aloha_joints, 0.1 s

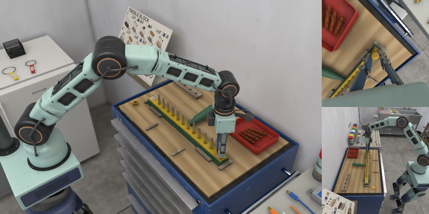R joints 39 44 9 73 -7 62 6, 532 -334 76, 1 0 -100, -57 -82 0, 25. Torso joints 438. Base. Camera -55 -866 905, 43 65 -63, 81 -58 -6
[0.686, 0.776, 0.164, 1.280, -0.126, 1.090, 0.099, 0.18, 0.438, 0.000, 0.000, 0.000]

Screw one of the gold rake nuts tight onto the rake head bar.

[0.632, 0.777, 0.073, 1.273, -0.051, 1.094, 0.576, 0.00, 0.439, 0.000, 0.000, 0.000]
